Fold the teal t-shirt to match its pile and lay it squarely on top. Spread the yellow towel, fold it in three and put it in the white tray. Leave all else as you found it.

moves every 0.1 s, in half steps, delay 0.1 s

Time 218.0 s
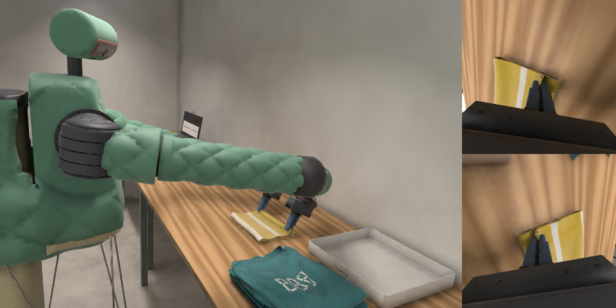C513 R566654576458589480420454461004e551564472 L541654625458588479579547539004e439586659

R502492498 L500492498
R502490500500500500508 L502490500500500500508
R504490502 L506492501
R508492503 L510492503
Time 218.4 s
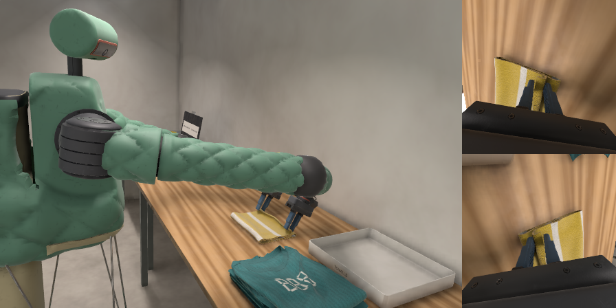C513 R566653576458589479420454461020e551563472 L541653626458588479579547539020e440586659

R515494504 L515494504
R519494508 L519492506
R519494508 L519492508
R519490506500500500504 L519488508500500500504
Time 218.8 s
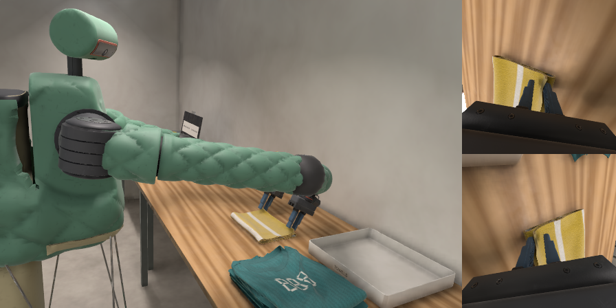C513 R570652578458588479420453461020e550564475 L545652627458588479579547539020e442586657

R517478506 L517478506
R515468506 L515468504
R508478501 L508476501502500500500
R502490498
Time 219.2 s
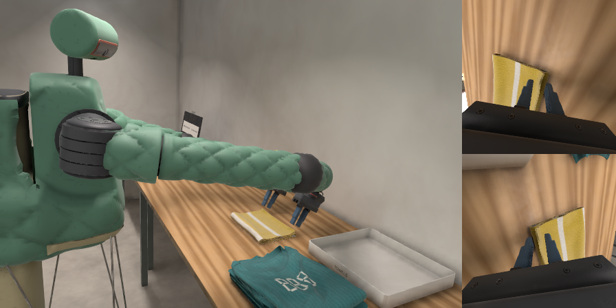C513 R574648580458588479421453461024e550563478 L549649629458588479579547539024e446584656

hold
hold
hold
L498496498
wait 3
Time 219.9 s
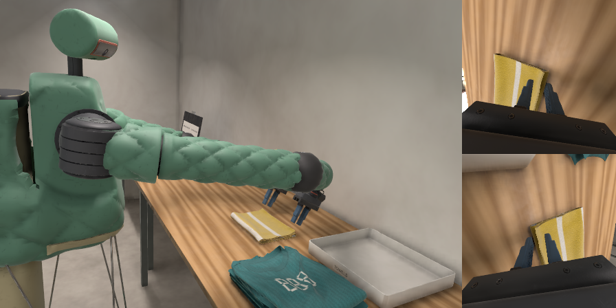C513 R574647580458588479420453461024e550562478 L549648629458588479579547539024e446583655

hold
R489490493503500496503 L491488493502500496503
R476480489507500489508e506488483 L482478488505502489508
R464470482508500485500e510476465 L472470481508502483500
R453468480510502481514e511474454 L463468476509502479506
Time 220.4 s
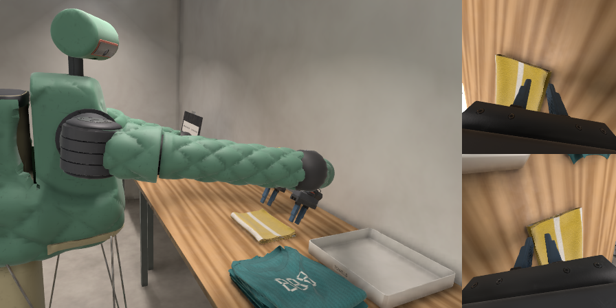C513 R572646579462590481419457460024e551560473 L547646628461590481581543539032e443582658

R445480475511502474500e512478448 L452478472513502474500
R440490473513500472519e510480450 L448490468513500474505e444504533
R436500470515500472500e506486451 L439500465513500472500e438502534
R434498472515500472519e505480457 L439498465512500470505
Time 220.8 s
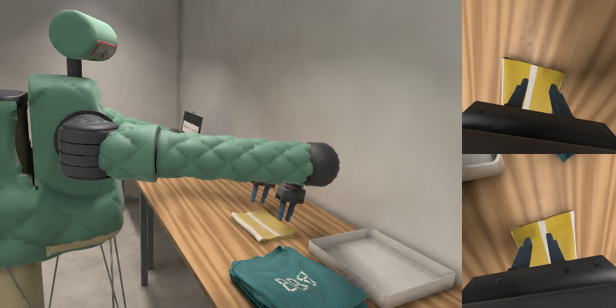C513 R558642574482598491412479458041e554552459 L536642622481598491588521542043e429581667

R432506470513500472500 L435506464513500472500
R436504472515500472504 L437504465513500472504
R446512472513500476500 L444510471511500474500
R457518477509500479500 L455518475509500479500
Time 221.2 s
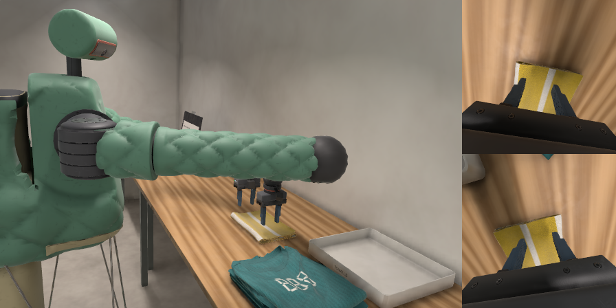C513 R546643569501600500410501457053e555546449 L524643615500600500590500543052e412581674

R466534482508500483500e500514502 L465534480508500483500e484512500
R472550485505500489500e499526508 L474550485505500489500e480524498
R481548490503500494500e499534508 L483548490503500494500
R487538494503500496500e499532506 L487538494502500496503
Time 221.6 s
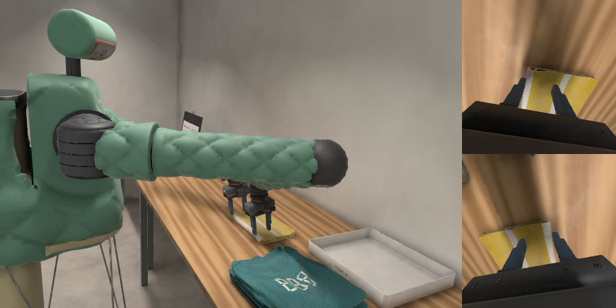C513 R538652565514599507411516457053e555548447 L516652611514599506589485542052e404584676

R493520495e499522506 L491518495
Re499510508 L496502497
hold
R498498496 L500498498500500498503
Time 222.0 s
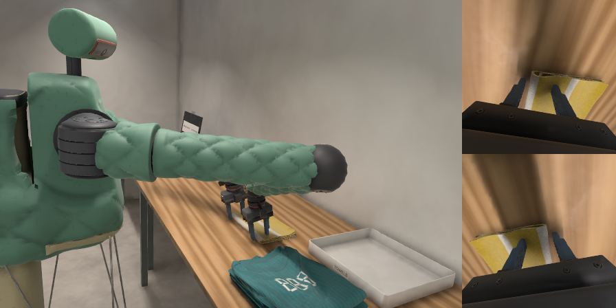C513 R537656564516598508411517458053e555551447 L515656611515599507589483542052e402587676

L500496498500500498503
hold
R500498498
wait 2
L500498498
R500500498 L500500498
